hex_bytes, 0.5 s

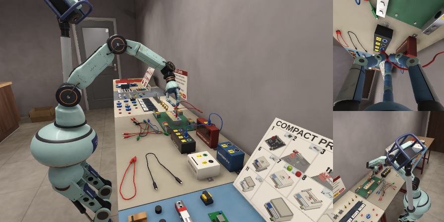R 57 311 1023, 20 80 -57, 98 -14 14, 8, tips 0 -16 146, 9 4 144, -9 4 145. Base. Camera 499, 0 33 94, 100 1 0

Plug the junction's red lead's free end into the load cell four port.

95CA036C463B819C1CFFF800800800800800800800800800800800800
